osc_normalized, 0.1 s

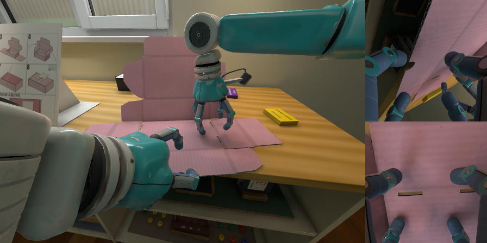R 496 -85 24, 0 -18 -98, -72 68 -13, 73, tips 0 -41 123, 41 0 123, 0 45 125, -46 0 125. L 331 20 36, 64 -36 -68, 49 87 0, 56, tips 0 35 123, 35 0 124, 0 -35 123, -35 0 123. Base. Head 0 31. Camera 168 0 223, 86 0 -52, 0 -100 0

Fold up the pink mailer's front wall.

[0.030, 0.014, 0.002, 0.004, 0.003, 0.053, -0.17, 0.000, 0.000, 0.000, 0.000, 0.000, 0.000, 0.000, -0.018, -0.008, 0.018, 0.000, -0.006, 0.015, 0.013, -0.038, -0.004, 0.001, 0.105, 0.11, 0.000, 0.000, 0.000, 0.000, 0.000, 0.000, 0.000, 0.000, 0.000, 0.000, 0.000, 0.000, 0.000, 0.000, 0.000, 0.000, 0.000]
